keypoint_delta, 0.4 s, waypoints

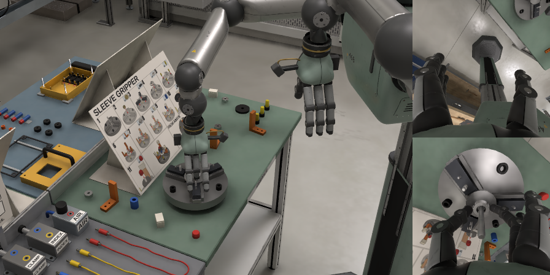R -40 1029 1257, 1 100 0, 12 -1 -99, 32, tips 0 -26 145, 23 83 143, 0 23 147, -23 78 145. L 227 679 1042, 0 100 0, -17 0 99, 126, tips 0 76 145, 23 -74 147, 0 -74 147, -23 -74 147. Base. Camera 1119, 0 59 81, 100 1 0

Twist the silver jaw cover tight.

R500498500500500511502500489t500496500i500518488m500506500r500521487 L500500500500500499500500499 B500500500
